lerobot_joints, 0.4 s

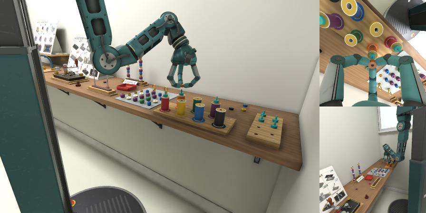R joints 0 2 123 -32 -97 -138, 403 -58 100, 0 0 -100, -58 81 0, 15, tips 0 -17 135, 13 8 136, -13 7 136. Torso joints 715. Base. Camera 12 -619 278, 43 83 -36, 89 -46 3
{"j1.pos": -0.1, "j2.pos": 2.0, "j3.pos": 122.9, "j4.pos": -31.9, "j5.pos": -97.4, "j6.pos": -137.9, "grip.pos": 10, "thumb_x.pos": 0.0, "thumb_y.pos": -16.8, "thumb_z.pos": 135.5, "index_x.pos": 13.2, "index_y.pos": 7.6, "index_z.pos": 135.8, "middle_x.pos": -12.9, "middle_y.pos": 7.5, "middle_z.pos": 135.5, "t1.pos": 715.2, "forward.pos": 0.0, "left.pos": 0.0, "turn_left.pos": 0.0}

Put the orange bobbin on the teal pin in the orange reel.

{"j1.pos": 0.0, "j2.pos": 1.2, "j3.pos": 121.6, "j4.pos": -31.8, "j5.pos": -95.6, "j6.pos": -136.8, "grip.pos": 0, "thumb_x.pos": 0.0, "thumb_y.pos": -11.8, "thumb_z.pos": 131.8, "index_x.pos": 3.2, "index_y.pos": 1.9, "index_z.pos": 128.7, "middle_x.pos": -3.1, "middle_y.pos": 1.8, "middle_z.pos": 128.6, "t1.pos": 715.2, "forward.pos": 0.0, "left.pos": 0.0, "turn_left.pos": 0.0}
